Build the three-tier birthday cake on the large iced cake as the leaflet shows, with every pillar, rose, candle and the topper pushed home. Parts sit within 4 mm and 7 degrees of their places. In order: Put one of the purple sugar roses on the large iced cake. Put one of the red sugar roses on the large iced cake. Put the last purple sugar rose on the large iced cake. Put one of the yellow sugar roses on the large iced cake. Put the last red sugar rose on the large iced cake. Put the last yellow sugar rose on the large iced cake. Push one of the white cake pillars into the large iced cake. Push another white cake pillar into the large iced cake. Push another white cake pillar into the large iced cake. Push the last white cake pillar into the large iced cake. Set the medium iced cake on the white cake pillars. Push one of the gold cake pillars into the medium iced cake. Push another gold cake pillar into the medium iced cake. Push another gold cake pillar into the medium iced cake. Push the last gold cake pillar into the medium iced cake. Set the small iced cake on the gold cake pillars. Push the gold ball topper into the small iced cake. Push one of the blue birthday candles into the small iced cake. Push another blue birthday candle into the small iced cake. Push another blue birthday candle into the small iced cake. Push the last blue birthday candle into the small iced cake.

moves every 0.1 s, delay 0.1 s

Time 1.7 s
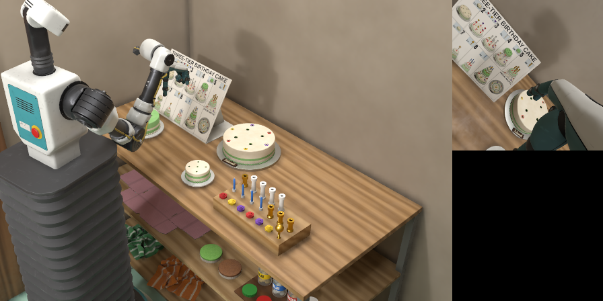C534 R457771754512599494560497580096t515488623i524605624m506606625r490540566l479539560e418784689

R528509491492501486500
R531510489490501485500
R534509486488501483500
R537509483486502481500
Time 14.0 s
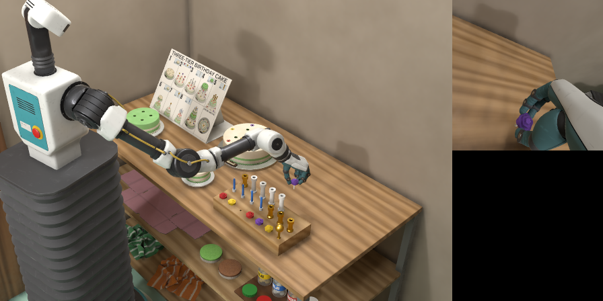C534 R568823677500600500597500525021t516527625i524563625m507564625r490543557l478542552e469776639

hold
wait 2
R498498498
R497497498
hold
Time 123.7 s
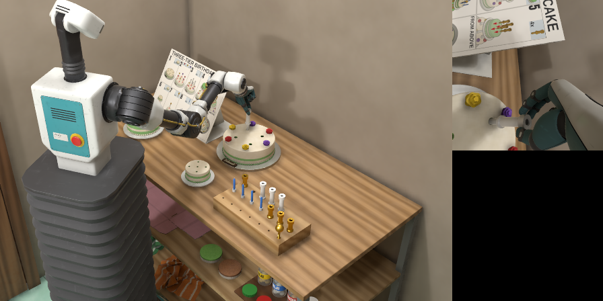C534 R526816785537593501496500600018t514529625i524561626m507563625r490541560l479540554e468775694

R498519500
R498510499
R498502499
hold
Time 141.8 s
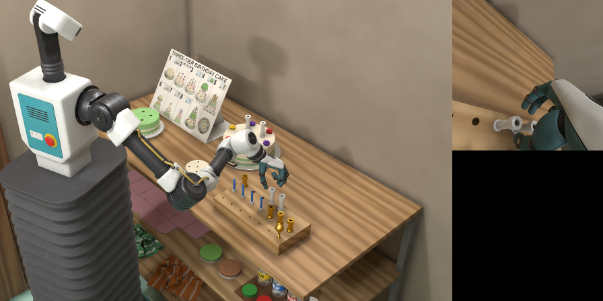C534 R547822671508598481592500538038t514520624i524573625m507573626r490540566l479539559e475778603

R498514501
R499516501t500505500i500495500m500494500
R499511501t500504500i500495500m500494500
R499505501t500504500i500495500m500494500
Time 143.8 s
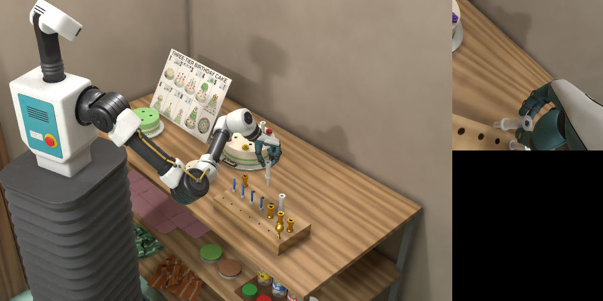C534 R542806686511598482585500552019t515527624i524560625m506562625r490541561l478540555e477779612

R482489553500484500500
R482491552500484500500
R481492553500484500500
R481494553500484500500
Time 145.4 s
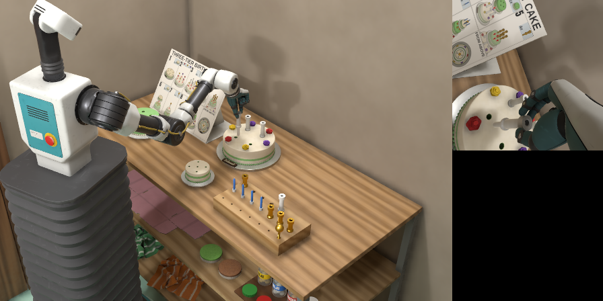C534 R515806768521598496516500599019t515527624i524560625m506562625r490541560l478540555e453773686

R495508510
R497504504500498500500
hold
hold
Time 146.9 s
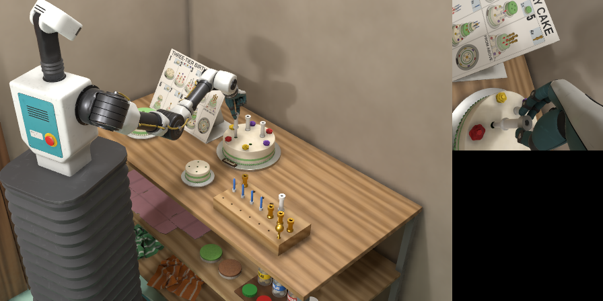C534 R513809770520598494513504599019t515527624i524560625m506562625r490541560l478540555e453771688

hold
R499501499
R499503499
R499506499
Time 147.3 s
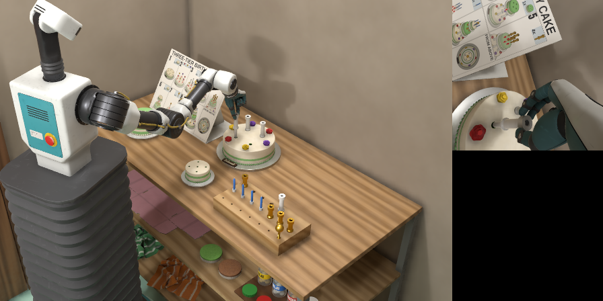C534 R513810771520598493513504599019t515527624i524560625m506562625r490541560l478540555e453770689

R498504499
hold
hold
R499509499
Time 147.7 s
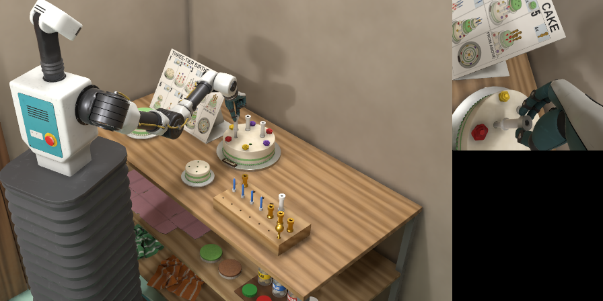C534 R513812770520598493513504599019t515527624i524560625m506562625r490541560l478540555e453771689

R499520499
R498525499
R499518500
R498510500
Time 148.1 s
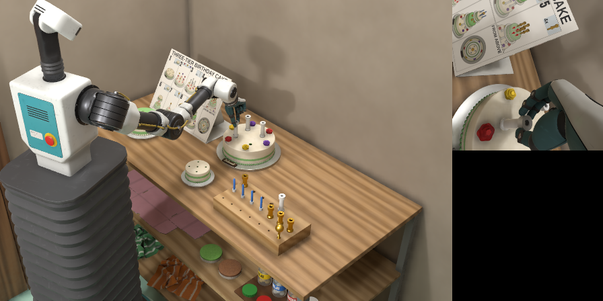C534 R513821770520598493513505599019t515527624i524560625m506562625r490541560l478540555e452771688

hold
hold
hold
hold
hold
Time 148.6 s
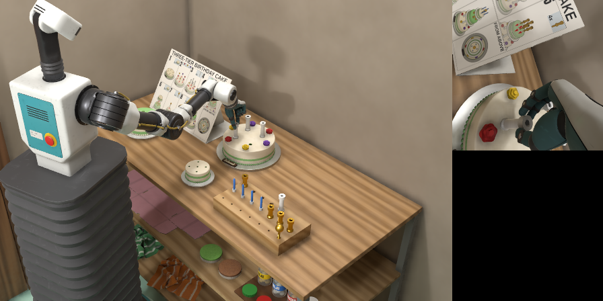C534 R513821771520598493513504599019t515527624i524560625m506562625r490541560l478540555e452771688

Rt500502499i500499500m500499500
R499498499t501500500i500501500m500500501
Rt500498500i500502500m500502500
Rt500496500i500505500m500504499
Rt500494500i500508500m500508499r500500501l500500501
Rt500498500m500506500r500500502l500500502
Ri500504500
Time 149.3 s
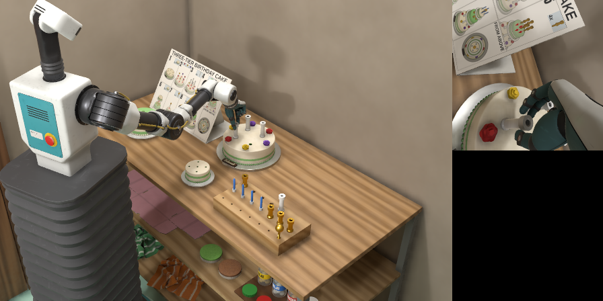C534 R513821770520598493513505599028t515523624i524565625m506566625r490541561l478540555e452771688

R498491499t500498500i500506500m500504500r500500502l500500502
R498480499r500500502
R502474490501505500500r500500502
R509476474502513500500r500500502l500500501
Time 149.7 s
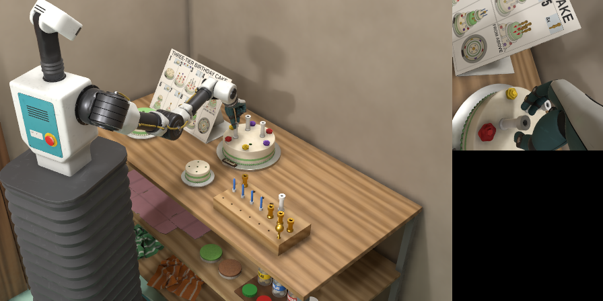C534 R513817770520598493513504599037t515521624i524573625m506573625r490541564l478540558e452772687

R515484456502520501500
R519489448503523501500r500499501
R521494444503525501500l501499501
R520497444503526502500
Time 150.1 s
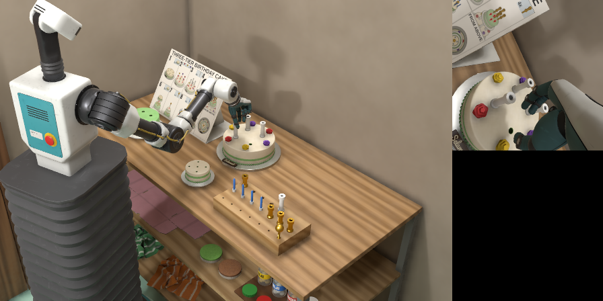C534 R520811753517598492539501592038t515520624i524573625m506573625r490540566l478540559e454784674

R519499444503526502500
R520500444503526501500
R520501444503526501500
R520501444503526501500
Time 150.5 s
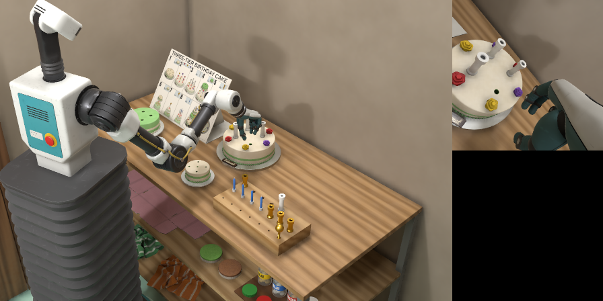C534 R528812734513599491566498575038t515520624i524573625m506573625r490540566l479539559e457789662

R520502444503526501500
R520502443503526501500
R520503444503526502500
R520504444503525502500
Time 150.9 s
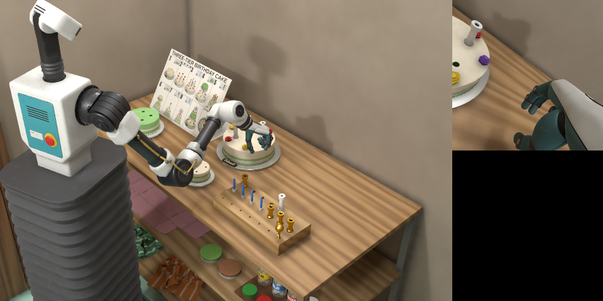C534 R536813711508599492589497546038t515520624i524573625m506573625r490540566l479539559e463792644

R520505444503526501500
R520505444503526501500
R519506445503525501500
R519506447503524501500
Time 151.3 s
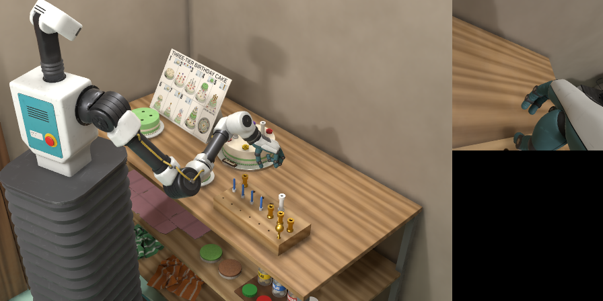C534 R546816686503600496600498508038t515520624i524573625m506573625r490540566l479539559e472786621

R517507453502522501500
R515507458502520501500
R511508467502516501500
R508508474501512500500
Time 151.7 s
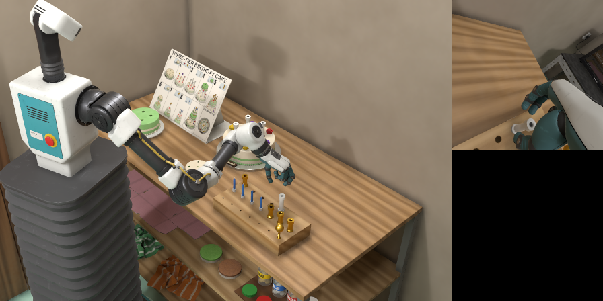C534 R553819669501600498598499482038t515520624i524573625m506573625r490540566l479539559e476780612

R505507484501507500500
R502503493500503500500
hold
hold
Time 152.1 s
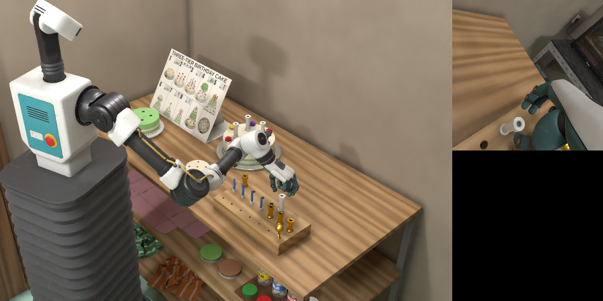C534 R556822662500600500595500470038t515520624i524573625m506573625r490540566l479539559e477777608

hold
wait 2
R499499501
hold
hold
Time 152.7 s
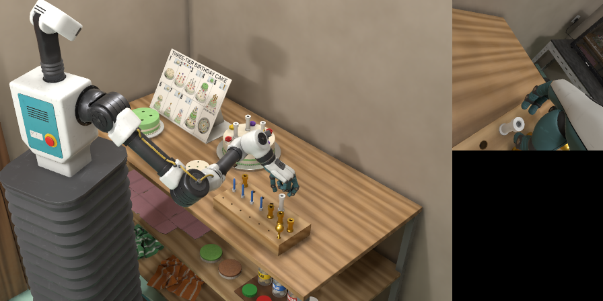C534 R556822662500600500595500470038t515520624i524573625m506573625r490540566l479539559e477778608

R499498501
hold
R499499501t500505500i500496500m500496500
R498506500
R498513500m500496500
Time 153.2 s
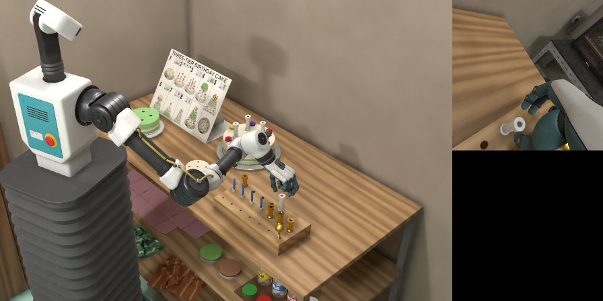C534 R556823662500600500595500470032t515524624i524571625m506570625r490540566l479539559e477778609

R498515500t500504500i500496500m500496500
R499510501m500496500
R499505501t500504500i500496500m500496500
Rt500504500i500496500m500496500
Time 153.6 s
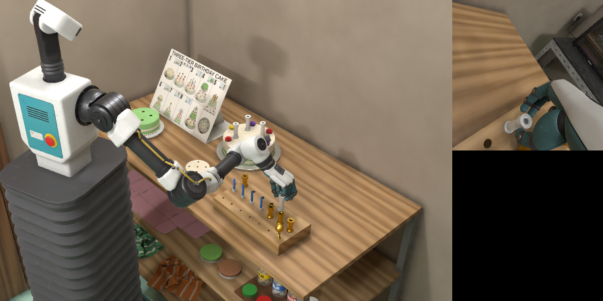C534 R555828662500600500595500470023t515528624i524566625m506565625r490540566l479539559e475781611

Rt500504500m500496500
R499498500t500499500i500496500m500501500
Ri500496500m500501500
Ri500496500
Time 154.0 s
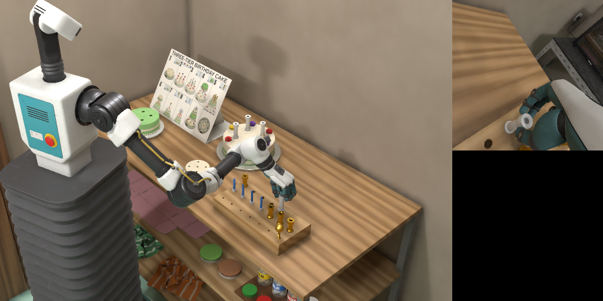C534 R555828662500600500595500470021t515528624i524562625m506565625r490540566l479539559e475781611

Rt500502500i499500500
R499493500t500507498i499500499m500497499r500500499l500500499
R499485500t500506499i499500500m500498500r500500497l500500497
R499474500i500498499m500498499
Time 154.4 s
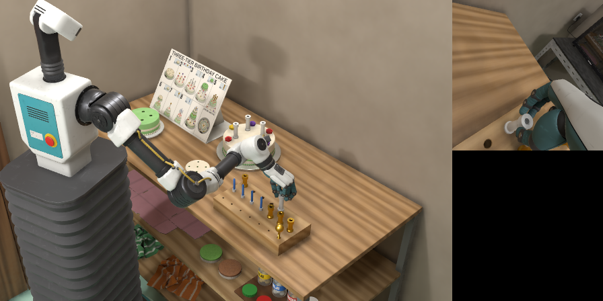C534 R555827662500600500595500470019t515530624i524562625m506564625r490540565l479539559e475781610

R499464501r500500497l500500498
R496462511500497500500r500501498l500501498
R491466529500493500500
R487475545500489500500
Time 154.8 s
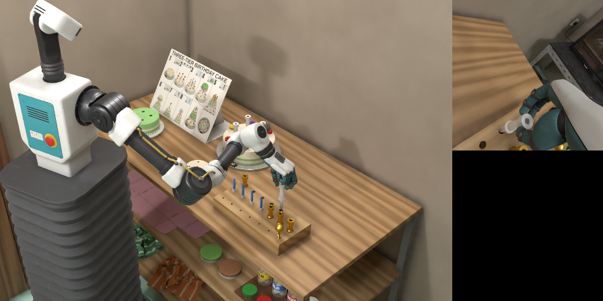C534 R555815664500600500596500472018t515530624i524562625m506564625r490540562l478540556e479775607

R485482554500486500500
R485487556500485500500
R485490556500485500500
R484492555500486500500
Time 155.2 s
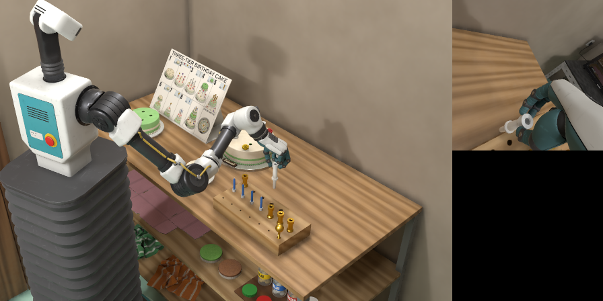C534 R549808685500600500600500491018t515530624i524562625m506564625r490541561l478540555e476783625

R484493556500486500500
R484494556500485500500
R484494555500485500500
R484495555500485500500
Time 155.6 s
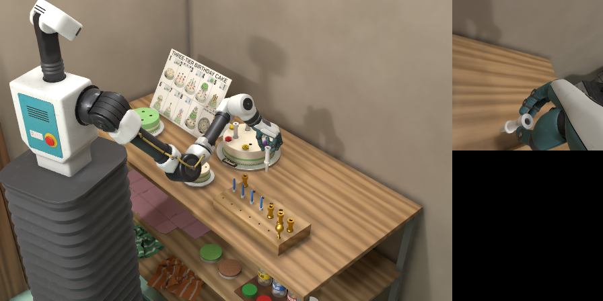C534 R542806710500600499599500514018t515530624i524562625m506564625r490541561l478540555e467787651

R484496555500486500500
R484497555501486499500
R483498554501485499500
R484499552501486500500
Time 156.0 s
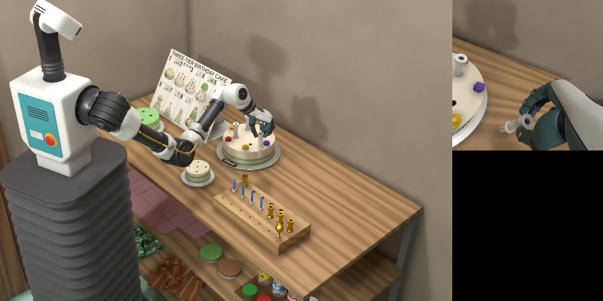C534 R537805730500600499595500531018t515530624i524562625m506564625r490541561l478540555e462784665

R485499549500487500500
R487500543500489500500
R488501536501490499500
R491503528501492499500
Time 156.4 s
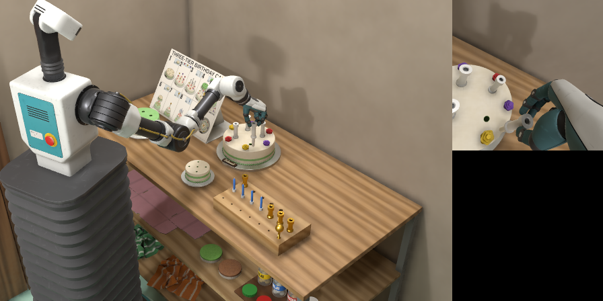C534 R531806751500600499588500548018t515530624i524562625m506564625r490541561l478540555e457776681

R493505521501494500500
R495504513500496500500
hold
R498498501
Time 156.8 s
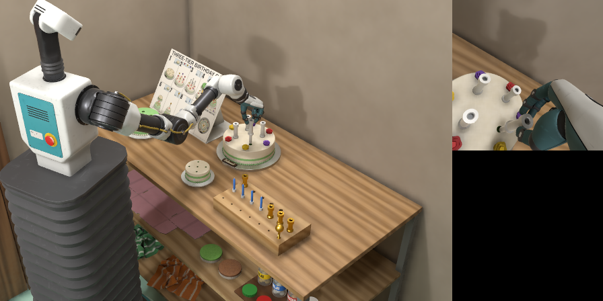C534 R529808757500600499584500554018t515530624i524562625m506564625r490541561l478540555e456773684

hold
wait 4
R499498498
hold
hold
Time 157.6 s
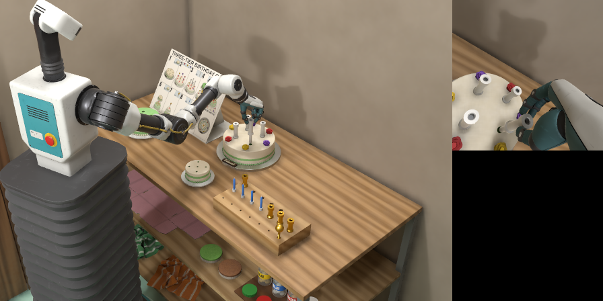C534 R529808757500600499584500554018t515530624i524562625m506564625r490541561l478540555e456773684

hold
R498499501
R498501503
R498502503499500500500
R499502501
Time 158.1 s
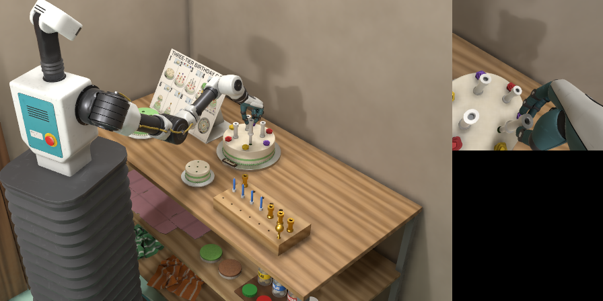C534 R529809757500600499584500554018t515530624i524562625m506564625r490541561l478540555e456773684

R499504499
R499506499
hold
R498500499
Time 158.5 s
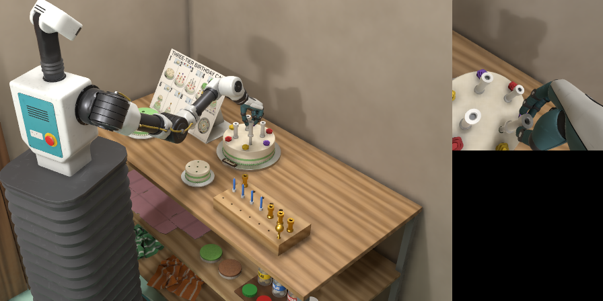C534 R529811758500600498584501554018t515530624i524562625m506564625r490541561l478540555e456772685

hold
hold
hold
R499509500
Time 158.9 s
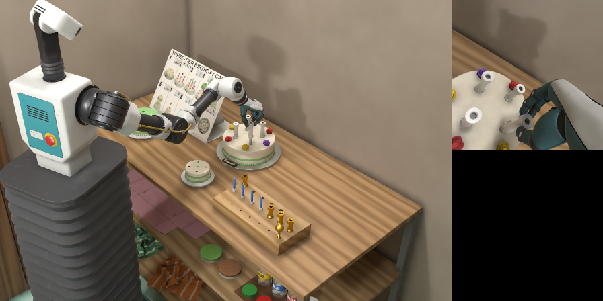C534 R529812758500600498584501554018t515530624i524562625m506564625r490541561l478540555e456773685

R499520500
R498524499
R498518499
R498510499
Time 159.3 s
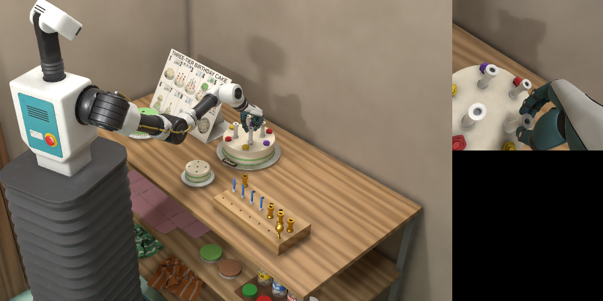C534 R529820758500600498584501554018t515530624i524562625m506564625r490541561l478540555e455773684

hold
R498499500
hold
hold
Rt500502500i500499500m500499500
